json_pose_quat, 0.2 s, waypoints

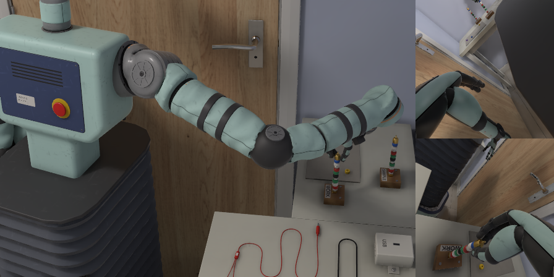R 241 -607 133, 0 0 -100, 39 92 0, 15, tips 12 26 105, 20 53 106, 6 53 106. L 249 60 81, 0 0 -100, -42 91 0, 81, tips 13 10 103, 18 -89 104, 3 -90 105. Base. Camera -1061 -901 1102, 74 36 -57, 42 -91 -4
{"right": {"position": [0.241, -0.607, 0.133], "rotation": [0.003, 0.201, 0.980, -0.001], "gripper": 0.015, "thumb": [0.012, 0.026, 0.105], "index": [0.020, 0.053, 0.106], "middle": [0.006, 0.053, 0.106]}, "left": {"position": [0.249, 0.060, 0.081], "rotation": [0.001, 0.215, -0.977, 0.000], "gripper": 0.081, "thumb": [0.013, 0.010, 0.103], "index": [0.018, -0.089, 0.104], "middle": [0.003, -0.090, 0.105]}, "base": [0.000, 0.000, 0.000]}

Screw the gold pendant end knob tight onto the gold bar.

{"right": {"position": [0.242, -0.608, 0.133], "rotation": [0.000, 0.201, 0.980, 0.001], "gripper": 0.000, "thumb": [0.012, 0.030, 0.104], "index": [0.020, 0.048, 0.106], "middle": [0.006, 0.047, 0.106]}, "left": {"rotation": [-0.001, 0.219, -0.976, 0.002]}}
